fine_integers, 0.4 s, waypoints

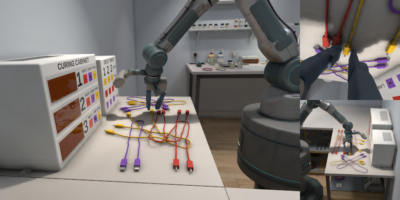R 549 185 32, 25 -28 -93, 88 46 10, 22. Base. Camera 164 904 314, 45 -84 -30, -88 -47 -3
54921,18526,3194,14494,23540,-1584,2198,0,0,0

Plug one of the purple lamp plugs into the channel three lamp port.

54619,23298,5735,11297,25117,-838,2198,12,26,-1
